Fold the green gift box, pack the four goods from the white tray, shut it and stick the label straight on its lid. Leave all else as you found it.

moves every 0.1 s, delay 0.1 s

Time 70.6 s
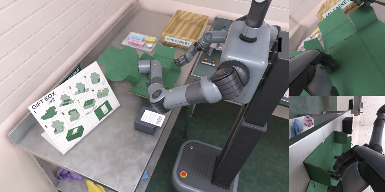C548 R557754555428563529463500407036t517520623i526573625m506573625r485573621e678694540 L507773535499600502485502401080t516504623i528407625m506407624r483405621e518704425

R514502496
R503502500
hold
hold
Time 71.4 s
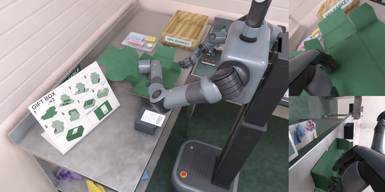C548 R561758553428564527465500406029t517524623i526569625m506570625r485569621e680692537 L507773535499600502485502401080t516504623i528407625m506407624r483405621e518704426

R483516507t500503500i500495500m500495500r500496500
R485514506500499500500t500503500m500495500
R490509505t500503500
R495504503t500501500i500498500m500499500
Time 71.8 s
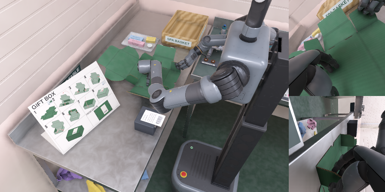C548 R556763556428564527465500406019t517528623i525564625m506564625r486564621e675698541 L507773535499600502485502401080t516504623i528407625m506407624r483405621e518704425

R498502501499500499500t501505499i500496499m500499499
Rt500504500i500497500m500497500r500497500
Rt500504500i500495500m500495500r500496500
Ri500496500r500496500
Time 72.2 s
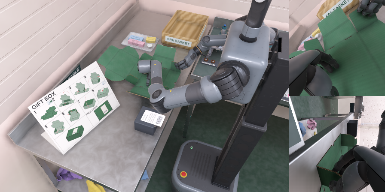C548 R555764556428564526465500406013t517532623i525560625m506562624r486562621e674699541 L507773535499600502485502401080t516504623i528407625m506407624r483405621e518704425

Rt500503500i499495500m500495500r500496500
Rt500504500i499495500m500495500r500496500
Ri500495500m500495500r500496500
Rt500504500i500495500m500495500r500495500
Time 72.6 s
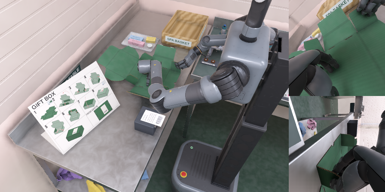C548 R555764556428564527465500406003t517535623i524555625m506556625r487557621e674699541 L507773535499600502485502401080t516504623i528407625m506407624r483405621e518704425

Rt500501500i500498499m500500499r501494500
R497502502t500504498i500497498m500500499r501493500
Rt501508497i500495497m500500499
R496501502t501510497i499494498
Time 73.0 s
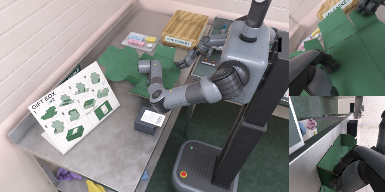C548 R555764556428564527465500406001t517536623i524554625m506554624r487550621e674699541 L507773535499600502485502401080t516504623i528407625m506407624r483405621e518704425

R492496504499500496500m500498500
R485492506497500492500t501508498r500498499
R478491508496500489500i499493497r500497499
R474491510495500487500m500499499
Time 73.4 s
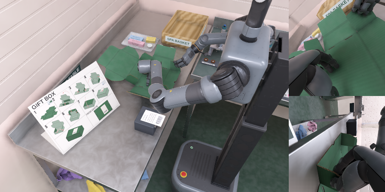C548 R552761556433570524466500406000t518538623i524553625m506553624r487550621e671698546 L507773535499600502486502401080t516504623i528407625m506407624r483405621e518704426

R471494512495500486500
R469498513495500486500 L499519496
R469503513495501487500
R471508512495501487500
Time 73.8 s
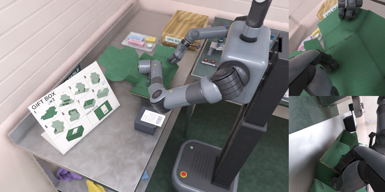C548 R542759560449584519466500406000t518537623i524553624m506553623r487549621e659698559 L507773535499600502486502401080t516504623i528407625m506407624r483405621e518704426

R473513511495500487500
R475517511495500487500t499508498i500495499
R478519510496500488500
R482518508497500491500
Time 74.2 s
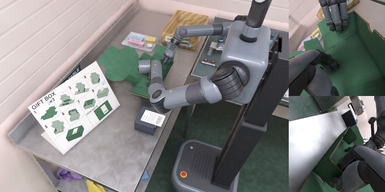C548 R533763564465593513465500406000t517537623i524553625m506553623r487548621e642701567 L507773535499600502486502401080t516504623i528407625m506407624r483405621e518704425

R489513505498500495500
hold
hold
hold
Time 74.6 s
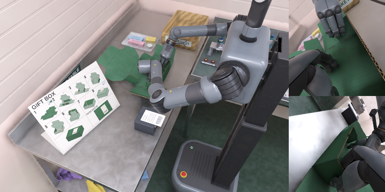C548 R530766565471595511465500406000t517538623i524553625m506553624r487549621e633703568 L507773535499600502486502401080t516504623i528407625m506407624r483405621e518704425

L500504496
L501488496t501492501i500504500m500503501r501509500
L499468498t501482500i499511500m500509500
L495452496t501469498i499518500m500512499
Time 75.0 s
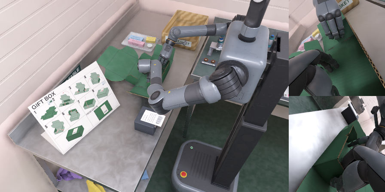C548 R529767565471595511465500406000t517538623i524553625m506553623r487549621e634703568 L507769534500600502486502401074t517498624i528408625m506407625r483409621e517704423

L491451492t502462494i498522499m500513499r500504500
L486459490500501501500t500508499i500499499m500502500r500504500
L479475491501505507500t499515501i500498500m500504501r501509500
L475489491502508512500t499514502i500500501m500504501r501512500
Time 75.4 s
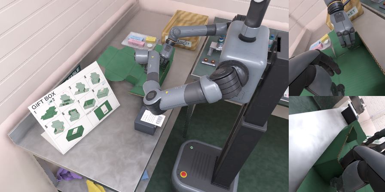C548 R529767565471595511465500406000t517538623i524553625m506553623r487549621e633703568 L502750530498600503484502401038t518475623i526423625m506418624r484416621e511698418

L474497490502509515500t499498500i500505500m500505500r501506500
L473500490503510515500t500495500i499505500m500505500r500505500e494491489
L476502491503509513500i500503499m500501499
L480502493502506511500t501484497i499511498m500505499
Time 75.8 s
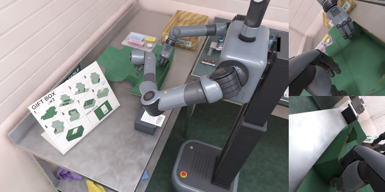C548 R529767565471595511465500406000t517538623i524553625m506553623r487549621e633703568 L490749526477597508470501405040t517481624i526426625m506423625r485425621e508694413

L490502496501503506500t500499500i500501500m500502500
L497501499500501502500t500493499i500503500m500503500
Lt500507501i500495501m500501501
hold
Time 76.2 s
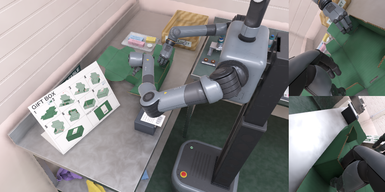C548 R529767565471595511465500406000t517538623i524553625m506553623r487549621e633703568 L486749525470595511466500406029t517474623i526431624m506426624r485426621e508693411

hold
hold
Li500499500
R500500500
hold
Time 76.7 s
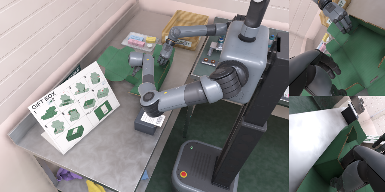C548 R529767565471595511465500406000t517538623i524553625m506553623r487549621e633703568 L486749525470595511466500406036t517479623i526428625m506427625r485426621e508693411

hold
hold
hold
hold
hold
Rt501508497m500499500r500497498
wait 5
Rr500499499
hold
L501499499
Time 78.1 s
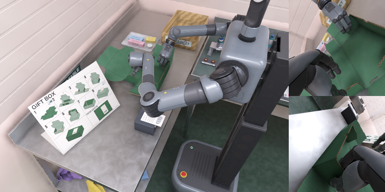C548 R529766565471595511465500406000t517538623i524553625m506553624r487548620e633703568 L486749525470595511466500406036t517480624i526427625m506427625r485426621e508693411

hold
hold
L499502499t500499500i500501500m500501500r500501500
L496508500t500494500i500505500m500506500r501506500
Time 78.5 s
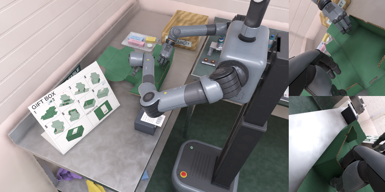C548 R529766565471595511465500406000t517538623i524553625m506553624r487548620e633703568 L487749525470595511466500406036t517480624i526427625m506427625r485426621e508693410

L493515500500500499500t500490500r501510500
L492519500t500495500i500505500m500506500r500505500
L491520500499500499500t500496500i500505500m500506500r500505500
Ri500494497m500498499r500499500 L491520500499500499500t500497500i500505500
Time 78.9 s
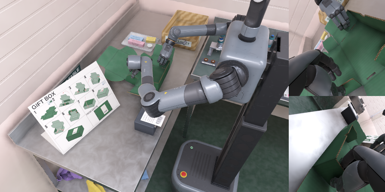C548 R529766565471595511465500406000t517538623i524553625m506553624r487548620e633703568 L484755525471595511466500406023t517472624i525432625m506433625r486434621e509694412

L491518500500500499500t500497499i500502499m500501499
L495511500t500499500i500502500m500501500
Lt500498499i500502499m500501499
Lt500492498i500505499m500503499
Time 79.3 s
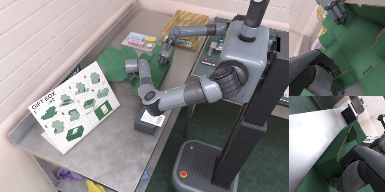C548 R529766565471595511465500406000t517538623i524553624m506553624r487548621e633703568 L481761525472596510466500406017t517470623i525436624m506436625r486436621e510696414

Lt500499500i500501500m500502500r500503500
Lt500499501i500502501m500504501r500505500
Lt500500502i500502501r500505500
Lt500498501i500504500m500505500r500505500
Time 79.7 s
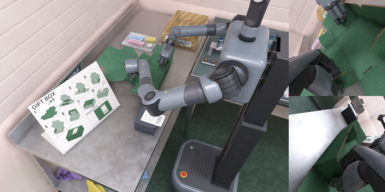C548 R529766565471595511465500406000t517538623i524553624m506553624r487548621e633703568 L481761525472595510466500406012t517467623i525439625m506440625r486440621e510696414

Lt500496500i500505500m500506500r500505500
Lt500494500i500505500m500506500r500506500
Li500505500m500505500r500506500
Lt499500500i499505500m500501500
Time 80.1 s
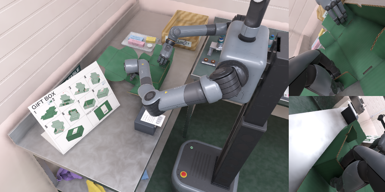C548 R529766565471595511465500406000t517538623i524553624m506553624r487548621e633703568 L481761525472595510466500406002t517464624i524444625m506446625r487445621e510696414

Lt500494498i500502499m500502499r500502499
Lt501487495i500504497m500504497r500503499
Lt502482493i500506496m500505497r500503498
L503500499501500504500
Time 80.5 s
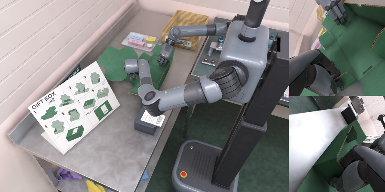C548 R529766565471595511465500406000t517538623i524553624m506553624r487548621e633703568 L481761525472595510466500406000t517463624i524447624m506446625r487446622e510696414

L506500498503500508500r500504498
L509499497504500512500t502485495m500506498
L511499497505500515500
L512500497506500516500
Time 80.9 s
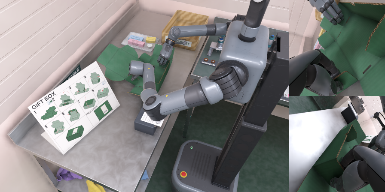C548 R529766565471595511465500406000t517538623i524553624m506553624r487548621e633703568 L483761524459590514466500406000t517462623i524447623m506447625r487446621e511698410

L513501497506500516500
L513502497506500516500
L513504497506500516500
L515506496505500515500
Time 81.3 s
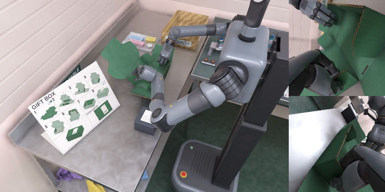C548 R529766565471595511465500406000t517538623i524553624m506553624r487549621e633703568 L488760523439577522466500406000t517462623i524447623m506447625r487446621e519709403

L516508496504500514500
L519512495504500511500
Rt501508498i500495499 L521516493503500508500
L520519492501500505500t505485494i500506498m500505497
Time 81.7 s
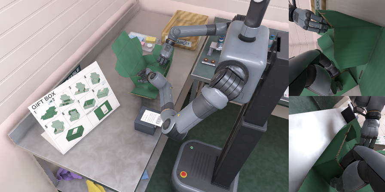C548 R529766565471595511465500406000t517538623i524553624m506553624r487549621e633703568 L494762521426562527466500406000t515462623i524447623m506447625r487447621e532720399

L517519492500500503500
L511514495500500501500
L504508498
hold
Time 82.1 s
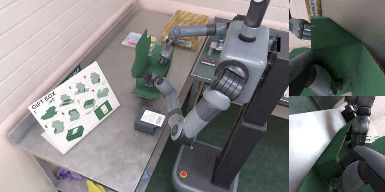C548 R529766565471595511465500406000t517537623i524553625m506553624r487549621e633703568 L500767519423558528466500406000t516462623i524446624m506448624r487448620e541726397

hold
R499502498t502510497i500494498m500497499r500498499 L498502498
R498502496500501500500t502513496i499493497m500496498 L496501496
R496502492t502513495 L493501493500501499500
R494502489500502500500t502514495i499492497m500495498 L490502490
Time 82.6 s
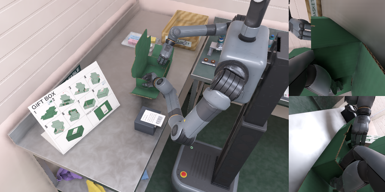C548 R529766565471595511465500406000t517537623i524552625m506553624r487549621e633703568 L500767518423558528466500406000t516461623i524446624m506447624r487448621e541726396

R492502486t502515495i500493498 L487503488499501499500
R491502485500502500500 L486503488499502499500
R492502487499502500500 L487503488
R493502488499502500500 L488503489500501499500t505485495
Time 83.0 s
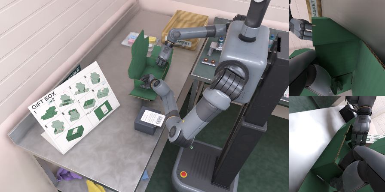C548 R526766560471595513462501407000t517537623i524551625m506553624r487549621e632704567 L496766514425558530463500407000t516461623i524447624m506447624r487447621e538723392

R495502490 L490505492500501500500
R496502493500501500500 L493506494
R498502496 L495506496499500499500
hold
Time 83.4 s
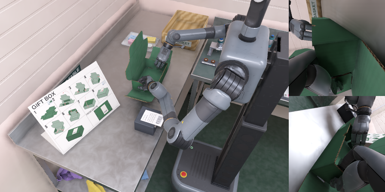C548 R524766556471595513461501408000t516537623i524550625m506553624r487549621e631705567 L493766511425558532461500408000t516462623i524447624m506447624r487447621e536721389

L496505498
R499503499
hold
Lt506484495
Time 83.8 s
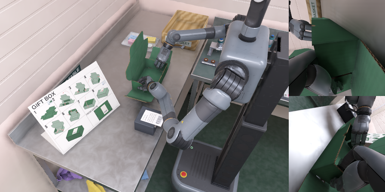C548 R524766556471595513460501408000t516537623i524550625m506553624r487549621e631706567 L493766511425558532461500408000t516462623i524447624m506447624r487447621e536721389

Rt503514495i500496498m500494497
Rt503513496 L498508499499498499500t506487496i500504499m500504499
Rt503512497i500497499m500495498 L499511500499497499500t506488496
Rt503511497i500498499 L499513500500496499500t506489496r500502499
Rt503510497m500496498 L499514500500496499500t505489496
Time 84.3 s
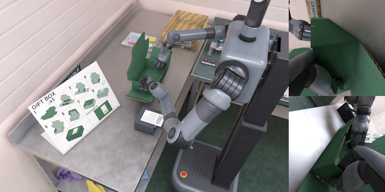C548 R524766556471595513460501408000t517536624i524551624m506553624r487549621e631706567 L494767511425558531462500408000t517462623i524447624m506447625r487447621e537722389

Rt501504499i500499500m500498499r500499500 L499514499499496499500t504490497i500503499
Rt500500499i500499500m500500499r500501500 Lt500490497i500504498m500503498r500501500
Rt500499500i500501500m500501500
Rt500499500i500502500m500502500r500502500
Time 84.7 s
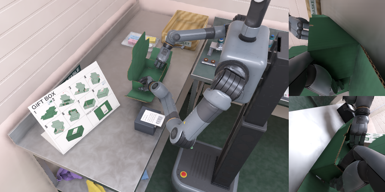C548 R524766556471595513460501408000t517535624i524551625m506553624r487549621e631706567 L494768512424559528466501406000t518462623i524447624m506447625r487447621e539724391

Rt500498500i500503500m500503500r500502500 L498510498t501491497
Rt500497500i500505500m500504500r500505500 Li500504499
Rt500494500i501510500m500507500r499513500 Lr500502499
Rt500496500r499513500
